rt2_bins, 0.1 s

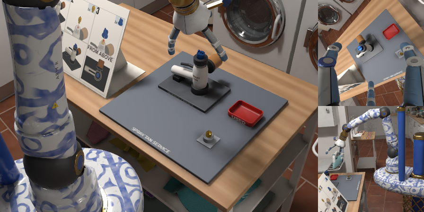R 495 229 1138, 39 25 -89, -61 -65 -45, 142, tips 0 -82 147, 71 41 147, -71 41 147. Base. Camera 88 -527 1699, 25 69 -68, 92 -39 -5

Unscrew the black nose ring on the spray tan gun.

0 129 130 127 126 129 126 0 128 129 128 127 128 128 129 128 128 128 128 128
